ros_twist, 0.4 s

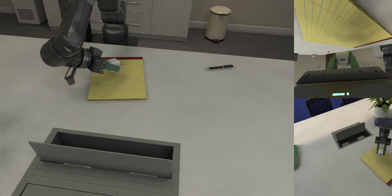R 171 -468 827, 59 61 -53, -74 67 -5, 35. Camera 388 -1189 1290, -9 77 -64, 99 14 3

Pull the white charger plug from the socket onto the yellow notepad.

twist: {linear: {x: 0.005, y: 0.048, z: -0.099}, angular: {x: 0.25, y: -0.11, z: -0.10}}
gripper: {position: 0.000}
